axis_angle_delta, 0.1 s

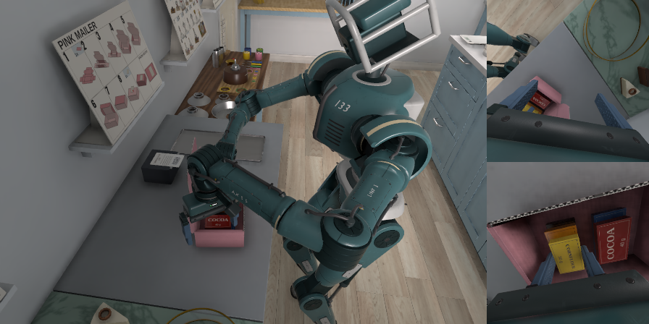R 455 -16 51, 11 -1 -99, 10 99 0, 48. L 483 266 234, -1 1 -100, 92 39 0, 110. Base. Camera 466 807 869, -9 -78 -62, -99 11 0

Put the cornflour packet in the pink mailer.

right position: 0.0 0.0 0.0; gripper: 6.2
left position: 0.9 -1.1 0.3; rotation: 0.00 0.00 -1.00 3.5
